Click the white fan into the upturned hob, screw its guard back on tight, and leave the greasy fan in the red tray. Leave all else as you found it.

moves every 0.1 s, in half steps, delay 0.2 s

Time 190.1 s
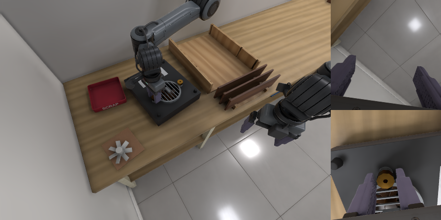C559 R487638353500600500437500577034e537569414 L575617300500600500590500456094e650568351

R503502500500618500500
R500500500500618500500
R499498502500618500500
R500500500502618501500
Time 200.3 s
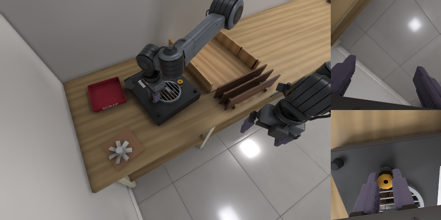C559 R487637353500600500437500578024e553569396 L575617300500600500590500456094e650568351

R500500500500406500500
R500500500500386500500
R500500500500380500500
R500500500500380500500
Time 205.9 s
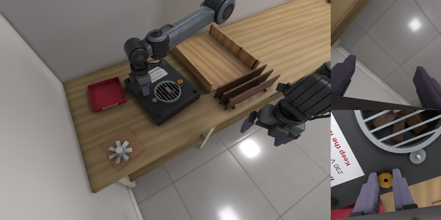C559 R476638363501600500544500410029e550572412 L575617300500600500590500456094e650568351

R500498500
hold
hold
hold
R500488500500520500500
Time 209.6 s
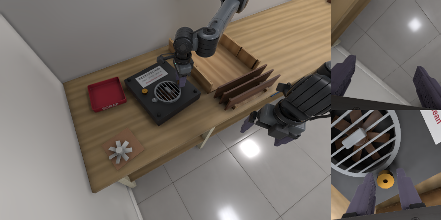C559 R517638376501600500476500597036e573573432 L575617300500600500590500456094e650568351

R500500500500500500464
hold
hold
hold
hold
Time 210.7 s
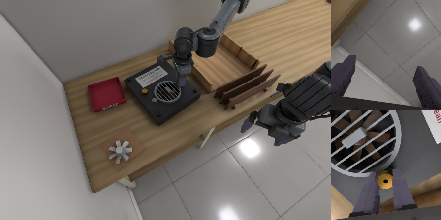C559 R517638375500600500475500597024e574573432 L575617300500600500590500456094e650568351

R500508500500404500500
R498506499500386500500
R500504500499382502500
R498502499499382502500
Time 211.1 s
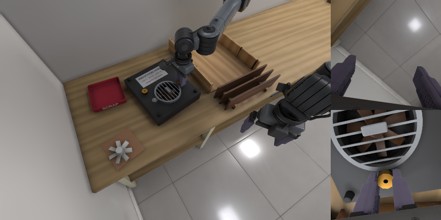C559 R517638376500600500417500556024e576573435 L575617300500600500590500456094e650568351

R500500500500380500500
R500500497500380500500
R501500498500382500500
R501500498500384500500
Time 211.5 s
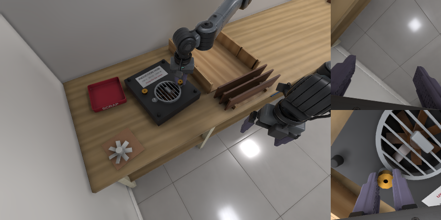C559 R517638376500600500402500481024e578572438 L575617300500600500590500456094e650568351

R501500498500384500500
R501500498500382500500
R501500498500382500500
R501500498500384500500
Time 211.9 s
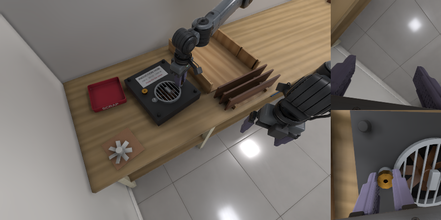C559 R517638376500600500453500412024e580571439 L575617300500600500590500456094e650568351

R503500500500384500500
R503500500500382500500
R503500500500384500500
R502500501500384500500
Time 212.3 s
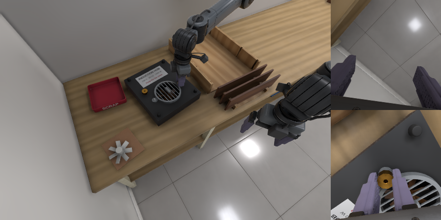C559 R517638375500600500539500408024e581571438 L575617300500600500590500456094e650568351

R502500501500384500500e490506480
R502500501500382500500
R502500501500382500500
R502500501500384500500
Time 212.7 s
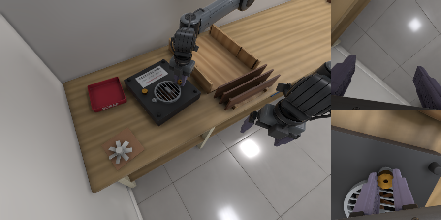C559 R517638375500600500596500473024e578573435 L575617300500600500590500456094e650569351

R502500501500384500500
R500500503500384500500
R499500502500384500500e488500493
R499500502500382500500e496498499
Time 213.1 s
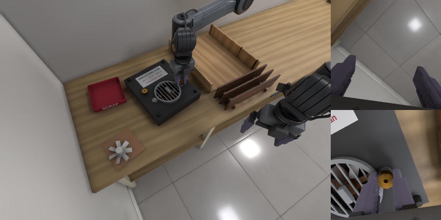C559 R517637375500600500582500557024e575574431 L575617300500600500590500456094e650569351

R499500502500382500500e502500501
R499500502500384500500e502500501
R499500502500384500500e500500500
R500500500500382500500e500502500
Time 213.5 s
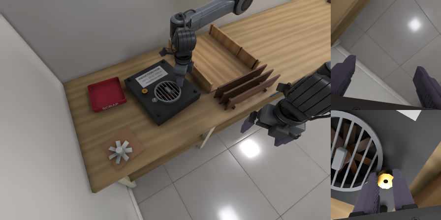C559 R517637375500600500507500600024e574573431 L575617300500600500590500456094e650568351

R500500500500390500510e498502499
R500500500500432500500
R500500500500476500500
hold
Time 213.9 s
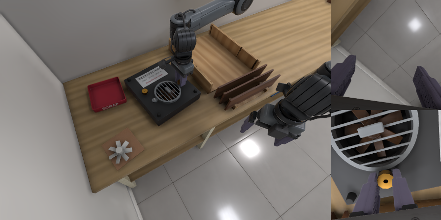C559 R517637376500600500437500578028e574573430 L575617300500600500590500456094e650568351

hold
R498500499
hold
hold
hold
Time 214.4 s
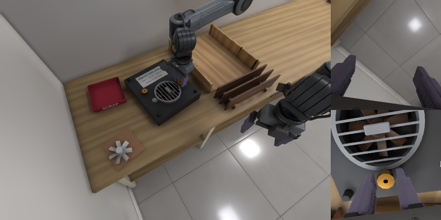C559 R517637375500600500437500578034e574573430 L575617300500600500590500456094e650568351

R500500500500550500500
R500500500500600500500
R502500501500616500500
R503500500500618500500
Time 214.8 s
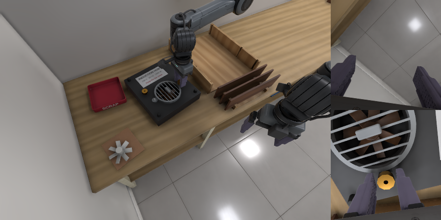C559 R517637376501600500480500598034e576573431 L575617300500600500590500456094e650568351

R500500500502618501500
R500500500502616501500
R499500502500616500500
R500500500499616502500
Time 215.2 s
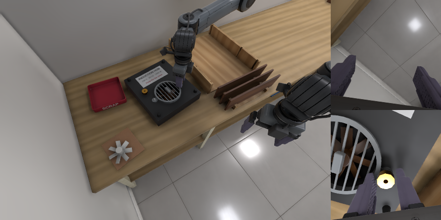C559 R517638375500600500555499583034e579572435 L575617300500600500590500456094e650568351

R501500498502618501500
R499500502502618501500
R498500499500618500500
R500500500500618500500
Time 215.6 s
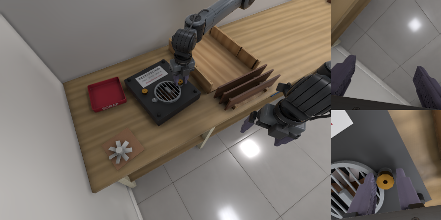C559 R517637375500600500600500509034e581571438 L575617300500600500590500456094e650568351

R500500500500616500500
R499500502500616500500
R500500500500618500500
R500500500502618501500
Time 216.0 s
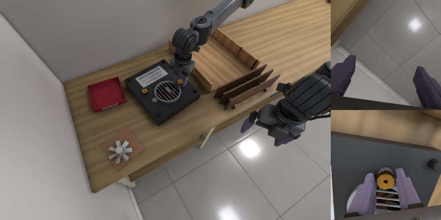C559 R517638376500600500569500428034e581571438 L575617300500600500590500456094e650568351

R500500500502616501500
R500500500500616500500
R500500500500618500500
R500500500500618500500
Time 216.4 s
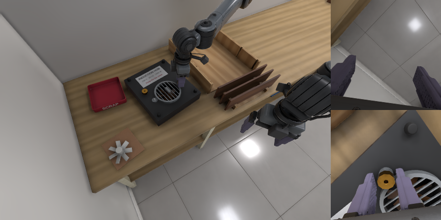C559 R517638375500600500475500403034e578572437 L575617300500600500590500456094e650568351

R500500500500618500500
R500500500500616500500
R500500500500616500500
R499500502500618500500e479504484
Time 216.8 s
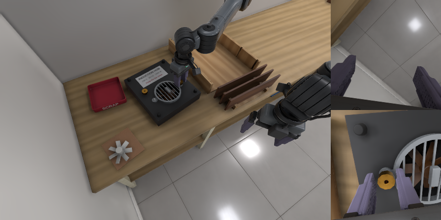C559 R517638376500600500409500459034e576573434 L575617300500600500590500456094e650568351

R500500500501618498500e482504497
R500500500501616498500e492500504
R499500502502618501500e498498503
R500500500502610501466e499500502
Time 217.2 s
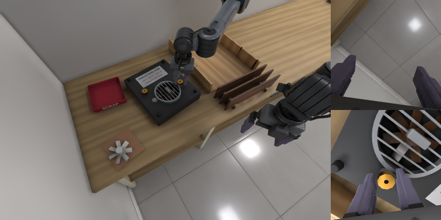C559 R517637376500600500411500545034e573573432 L575617300500600500590500456094e650568351

R500500500500568500500
R500500500500524500500
hold
hold
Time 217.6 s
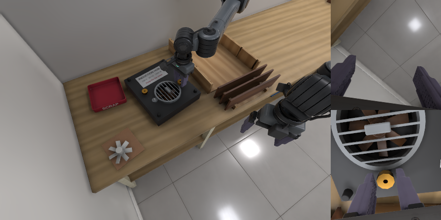C559 R517637376500600500437500578025e573573432 L575617300500600500590500456094e650568351

hold
R500500500500492500500
R498500499500450500500
R498500499500406500500
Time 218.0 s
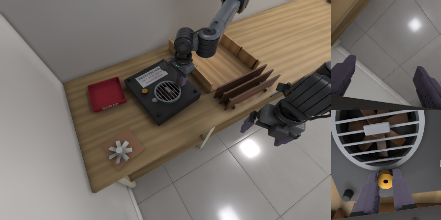C559 R517637376500600500435500576024e573573432 L575617300500600500590500456094e650568351

R498500499500386500500
R500500500500382500500
R500500500500382500500
R501500498500382500500
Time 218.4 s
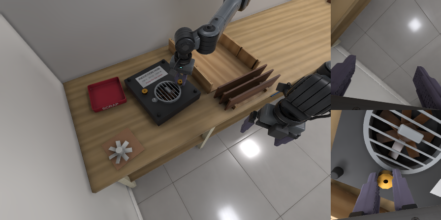C559 R517637376500600500400500496024e576572436 L575617300500600500590500456094e650568351

R501500498500382500500
R501500498500382500500
R501500498500382500500
R501500498500382500500
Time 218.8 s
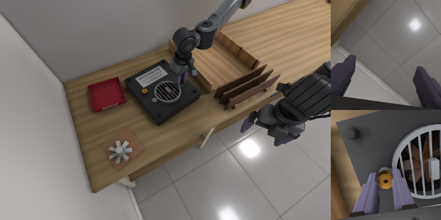C559 R517637376500600500432500426024e579571438 L575617300500600500590500456094e650568351

R501500498500384500500
R503500500500384500500
R503500500500382500500
R502500501500382500500
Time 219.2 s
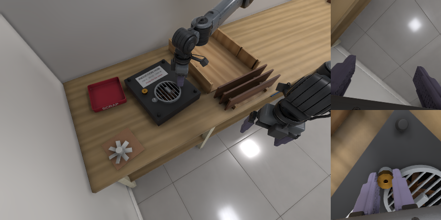C559 R517637375500600500526500403024e581571439 L575617300500600500590500456094e650568351

R502500501500382500500
R502500501500382500500
R502500501500382500500
R502500501500382500500
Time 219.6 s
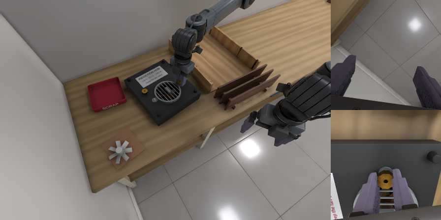C559 R517637375500600500592500461024e581571437 L575617300500600500590500456094e650568351

R502500501500384500500e485506481
R502500501500384500500
R500500503500382500500
R499500502500382500500
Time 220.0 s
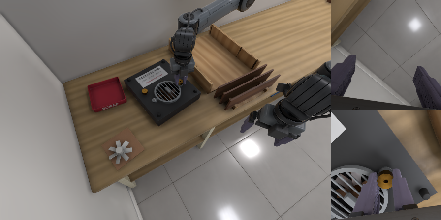C559 R517637375500600500593500537024e578572434 L575617300500600500590500456094e650568351

R499500502500382500500
R499500502500382500500e490502493
R499500502500382500500e500500500
R499500502500384500500e501502498
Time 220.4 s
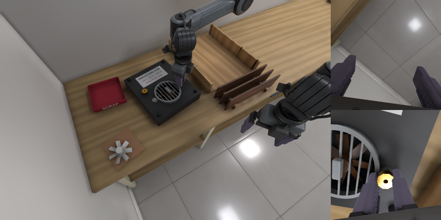C559 R517637375500600500518500598024e574573431 L575617300500600500590500456094e650568351

R500500500500384500500e502502501
R500500500500390500510e500500500
R500500500500430500500
hold
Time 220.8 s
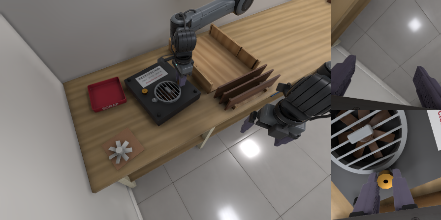C559 R517637376500600500446500584024e575573430 L575617300500600500590500456094e650568351

hold
R500500500500500500500
hold
hold
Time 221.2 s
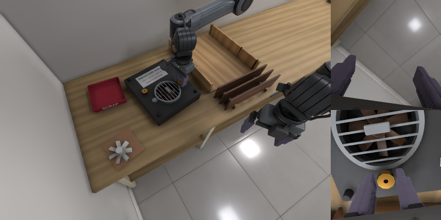C559 R517637376500600500437500577034e574573430 L575617300500600500590500456094e650568351

hold
R498500499500550500500
R498500499500600500500
R502500501500618500500
R503500500500618500500
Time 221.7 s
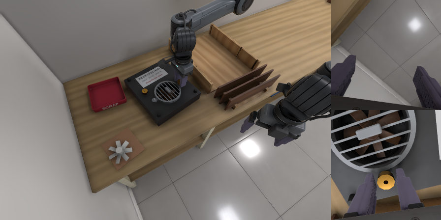C559 R517637376500600500480500598034e576573431 L575617300500600500590500456094e650568351

R500500500499616502500
R500500500499616502500
R499500502500616500500
R500500500500618500500
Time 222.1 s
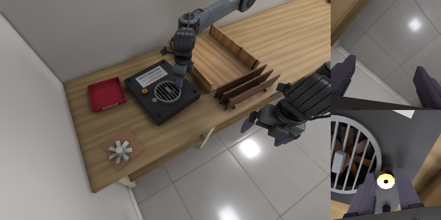C559 R517637376500600500555500583034e580572435 L575617300500600500590500456094e650568351

R500500500502618501500
R499500502502618501500
R498498499500618500500
R501500498500618500500
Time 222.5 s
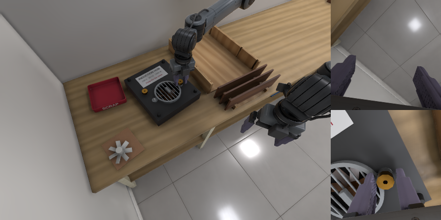C559 R517637376500600500600500497034e581571438 L575617300500600500590500456094e650568351

R500500500500616500500
R499500502500616500500
R500500500500618500500
R500500500500618500500
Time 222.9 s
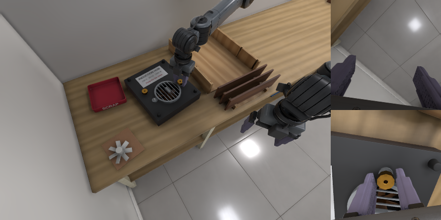C559 R517637376500600500569500428034e581571439 L575617300500600500590500456094e650568351

R500500500500616500500
R500500500500616500500
R500500500500618500500
R500500500500618500500
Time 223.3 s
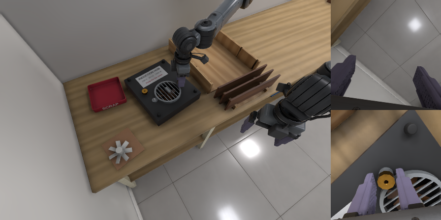C559 R517637376500600500487500401034e579572438 L575617300500600500590500456094e650568351

R500500500500618500500
R498500499501618498500
R498500499501616498500
R499500502502616501500
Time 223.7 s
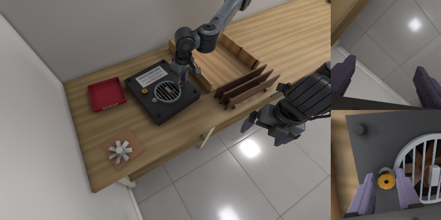C559 R517637375500600499414500449034e575573434 L575617300500600500590500456094e650568351

R502500501502618501500e490502497
R500500500500618500500e499500504
R499500502500616500500e499500502
R500500500500608500466e497500500
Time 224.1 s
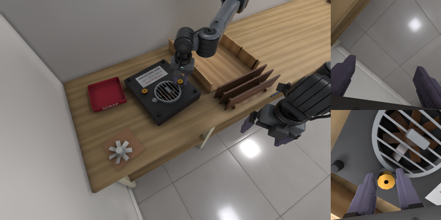C559 R517637375500600500407500536034e573573432 L575617300500600500590500456094e650568351

R500500500500568500500
R500500500500524500500
R500500500500504500500
hold
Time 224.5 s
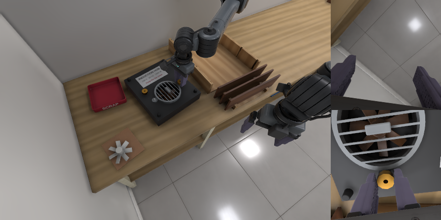C559 R517637376500600500437500578024e572573432 L575617300500600500590500456094e650568351

hold
R500500500500492500500
R500500500500450500500
R500500500500404500500
R500500500500386500500
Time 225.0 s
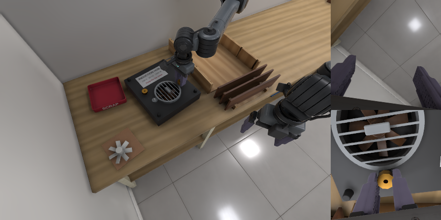C559 R517637376500600500432500573024e573573433 L575617300500600500590500456094e650568351

R500498500500382500500
R500498500500382500500
R500498500500382500500
R501498498500382500500
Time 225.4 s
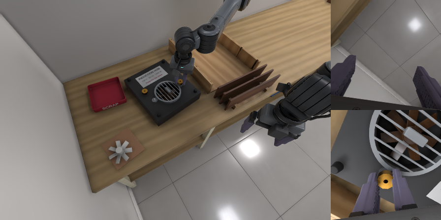C559 R517637376500600500401500485024e577572437 L575617300500600500590500456094e650568351

R501498498500382500500
R501498498500382500500
R501498498500384500500
R501498498500384500500
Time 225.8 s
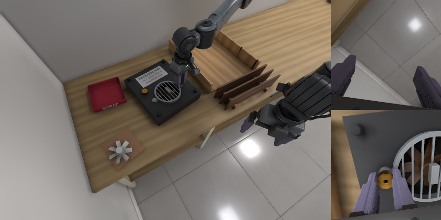C559 R517637376500600500451500413024e580572439 L575617300500600500590500456094e650568351

R503498500500382500500
R502498501500382500500
R502496501500382500500
R502496501500382500500
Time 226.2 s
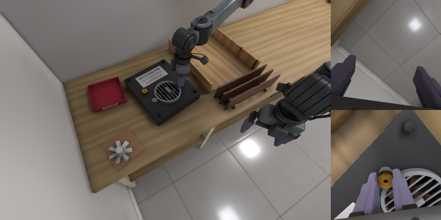C559 R517637375500600500537500407024e581571438 L575617300500600500590500456094e650568351

R502496501500382500500
R502496501500384500500
R502496501500384500500
R502496501500382500500
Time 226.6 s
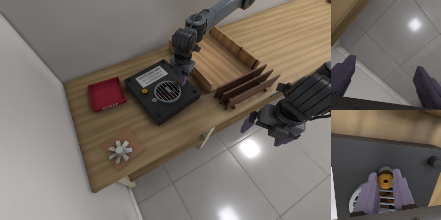C559 R517637375500600500592500461024e581572437 L575617300500600500590500456094e650568351

R502496501500382500500
R500496500500382500500e485506473
R500496500500382500500
R499496502500382500500
